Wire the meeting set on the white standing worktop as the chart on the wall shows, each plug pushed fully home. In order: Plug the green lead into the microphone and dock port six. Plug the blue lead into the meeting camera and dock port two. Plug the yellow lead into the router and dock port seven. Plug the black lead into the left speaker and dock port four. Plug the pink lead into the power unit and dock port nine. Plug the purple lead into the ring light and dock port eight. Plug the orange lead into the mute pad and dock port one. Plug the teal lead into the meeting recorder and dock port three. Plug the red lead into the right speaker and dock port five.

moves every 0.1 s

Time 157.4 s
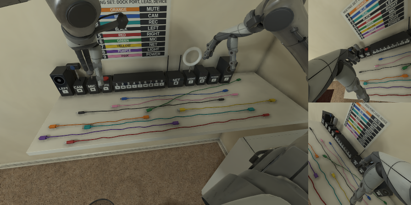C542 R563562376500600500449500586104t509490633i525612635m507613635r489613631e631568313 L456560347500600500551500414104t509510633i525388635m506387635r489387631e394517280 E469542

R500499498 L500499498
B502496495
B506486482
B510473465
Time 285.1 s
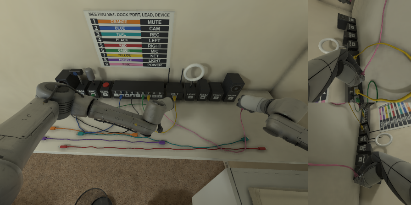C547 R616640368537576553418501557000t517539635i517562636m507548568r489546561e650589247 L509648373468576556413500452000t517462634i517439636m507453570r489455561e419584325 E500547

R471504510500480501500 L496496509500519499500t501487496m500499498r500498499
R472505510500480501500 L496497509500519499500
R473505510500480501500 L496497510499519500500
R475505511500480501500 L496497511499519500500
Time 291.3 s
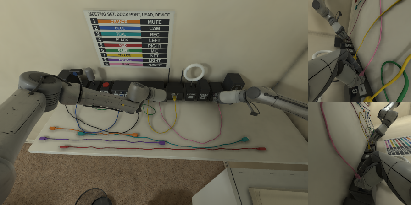C547 R595651390503577564400500504007t516534635i517567636m507547574r489545567e642578281 L509651393502577564400500503004t516463634i517434635m507452569r489454561e412575326 E500547

R499499498t501506500i501494500 L499500498t500497500i500504500
Ri501494500 L499501498t501495500i501505500
Rt501505500 Lt501495500i500501500
Rt501512496i502487495m500500499r500500499 L499499499t501489496i502512496m500500499r500500499
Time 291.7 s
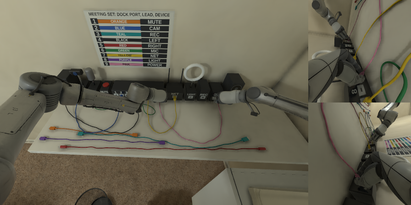C547 R595652390503577564400500504001t516538635i517563637m507547580r489544571e642578281 L509652393502577564400500504001t516462635i517436636m507453580r489456571e412576326 E500547

R499498501t503526489i505474488m500500496r500500497 L499497501t503476489i505525488m500500496r500500497
R499498502t505537480i508463479 L499497502t504465482i507536480
R499497503t504536481i507465480m500500496r500500497 L499497503t504465483i507534481m500500497r500500497
R499498504t505537481i508464480m500500497r500500497 L499498504t504466483m500500497r500500497
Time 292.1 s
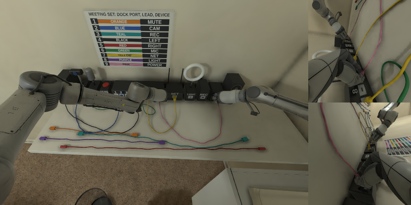C547 R595651391503577564400500504000t517540634i517561636m507547577r489544568e642578282 L509651393502577564400500504000t517460634i518439635m507452576r489456568e413575326 E500547

R500498505t504536482m500500497r500500497 L499499505t504466483m500500497r500500497
R500498507t504536482m500500497r500501497 L499500507t504466483m500500497r500500497
R500498508t504536482m500500497r500501497 L499500508t504466483m500500497r500499497
R500499509t504536482m500500497r500501497 L498499509t504466483m500500497r500499497
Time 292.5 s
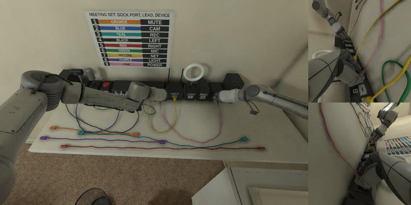C547 R596651392502577564400500504000t517540634i517561635m507548573r489545564e641579284 L509651395502577564400500504000t517459633i518439635m507452572r489456564e414575328 E500547

R500499509t504536482m500500497r500501497 L498499509t504466483m500500497r500499497
R500499509t504536482m500500497 L498500509t504467483m500500497
R500499505t504536482m500500497r500501498 L499500506t504466483m500499497r500499498
R500499504t504536482m500501498 Lt504466483
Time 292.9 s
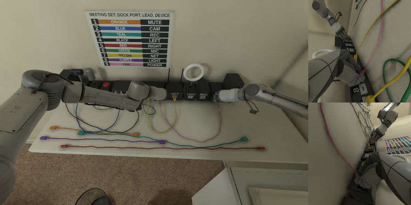C547 R596651393502577564400500504000t517540634i517561635m507548569r489546561e641580284 L509651396502577564400500504000t517459633i518439635m507452569r489455561e414574328 E500547

Rt504536482r500501499 L499500504t504466483r500499499
Rt504536482m500501499 Lt504466483
Rt504536482 L498500504t504466483
Rt504536482 Lt504466483
R500499504t502521492i504479491 Lt502480492i503520491
R500499502t500502499i500498499 L499500502t500498499i500502499
R499499501t500499500i499500500 L499499501t500501500i501500500
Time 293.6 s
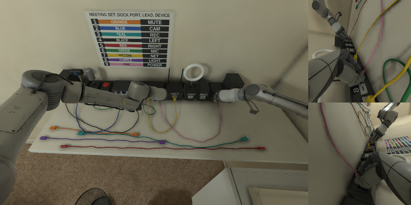C547 R596651393503577564400500504000t517540634i519562636m507549568r489547560e641579284 L509651396502577564400500504000t517460634i517438635m507451568r489454560e414575328 E500547

R499499499i499500500 L499499500i501499500
R499497498t500499500i499500500 L498497498t500500499i500499500
R499494496e501495501 L498494496t500500499
R498491495t500496500i499503499 L498488493
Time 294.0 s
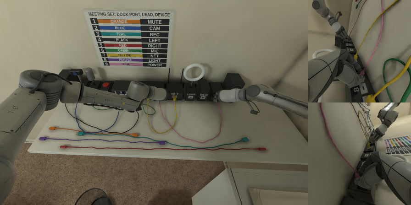C547 R596651391503577564400500504003t516538634i517564636m507549568r489547560e642578281 L509650394502577564400500503002t517462633i517435635m507451568r489454560e413574326 E500547

R498491494t499495500i499505499m500501504r500498505 L499482487t500501500i500500499
R499491493t499496500m500499506r500497507 L495476480t500502501i500499500m500500502r500501503
R498491492i500502500m500498509r500497507 L489471473500497500500m500503505r500501506e481477497
R498490492m500499505r500499506 L478473471500493500500i499499501m500501506r500501506e474479493
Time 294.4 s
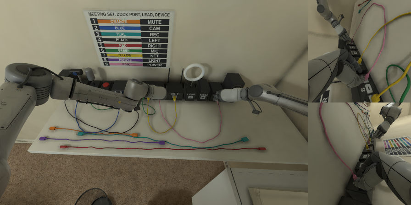C547 R595647389503577564400500504009t516533634i516569635m507548574r489544567e643575280 L507642387501577564400500502004t516463634i517435635m507452570r489455563e407567325 E500547

R498489491 L464481473500489500500t500501501m500503506r500501506e467489487
R498487489i500499500m499500502r500500503 L453491476500486500500m499500507r500501505e463498482
R498485488m499500502 L449497479500484500500r500501504e465503480
R498484487m500500502 L448499480500483500500m500499504e467503479
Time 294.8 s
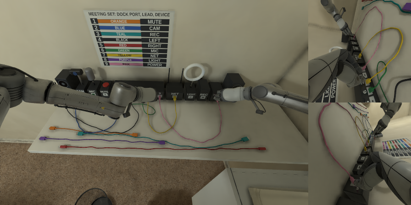C547 R595642386503577564400500504008t516533634i517568635m507547577r489543571e646570277 L490636377490576564401500484004t516464634i517434636m507454578r489456570e392564318 E500547

R499485485m500500502 L448500481500483500500e467503477
R499485484m500500502 L448500481500484500500e468500476
R499484484 L448499481500484500500e470500475
R498484484m500500501 L448499481500483501500e472500475
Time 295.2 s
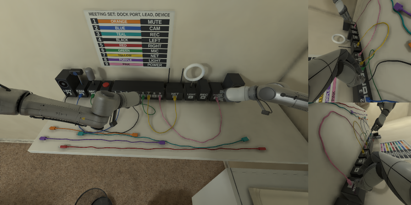C547 R595636380503577564400500504008t516533634i517568635m507547579r489543571e649564272 L469636370476577560408501462004t516464635i517435636m507453580r489456571e378565308 E500547

R498486483 L448500481499483501500e473499474
R498486483 L448500481500483501500e475497474
R498487482 L448500481500483500500e477497473
R498487482 L447500481500483500500e479495473
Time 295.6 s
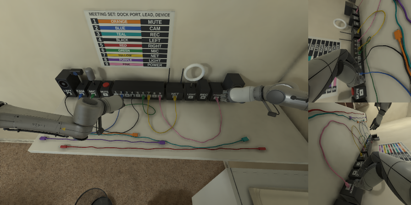C547 R595631373503577564400500504008t516533634i517568635m507547580r489543571e652558267 L447636362463577552419501441004t516464635i517435636m507453580r489456571e367564296 E500547

R498487482 L447501481500483501500e479492473
R498487482 L447501481500483501500
R499488483 L448500482500483501500
R499488484 L448500482500483501500
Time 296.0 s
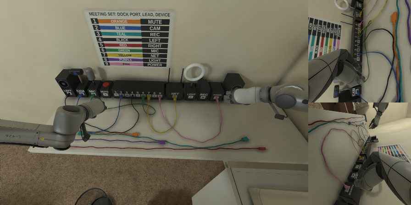C547 R595627367503577564400500504008t516533634i517568635m507547580r489543571e653551262 L428636355453577543433501426004t516464635i517435636m507453580r489456571e359560284 E500547

R498489485 L448500482500483500500
R498490487 L448500482500483500500e487485474
R499492488 L448500482500483501500
R500493490 L449500482500483501500
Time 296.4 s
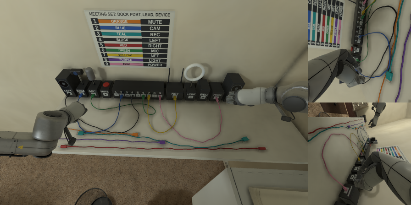C547 R595622361503577564400500504008t516533634i517568635m507547580r489543571e654547258 L404636347443577529455501411004t516464635i517435636m507453580r489456571e353554272 E500547

R499494491 L449501481499484500500
R499494492 L448500482500484500500
R499495493 L448500482500483501500
R499495494 L449503482500484501500
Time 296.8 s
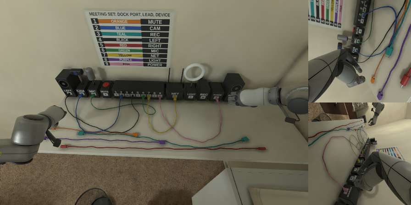C547 R595620358503577564400500504008t516533634i517568635m507547580r489543571e654544256 L382636339438577515477500403004t516464635i517435636m507453580r489456571e349549261 E500547

R500496494 L451508483500485501500
R500497495 L459514486500487500500e499496493
R500497496 L474522491500491500500
R500498496 L488524496
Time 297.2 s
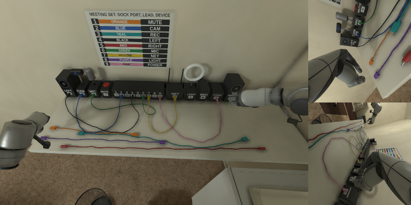C547 R595619357503577564400500504008t516533634i517568635m507547580r489543571e655542255 L367641333436577504494500400004t516464635i517435636m507453580r489456571e348547257 E500547

R500498496 L496522497
R500498496 L500515498
R500497496 L500510498
L501506499500499500500
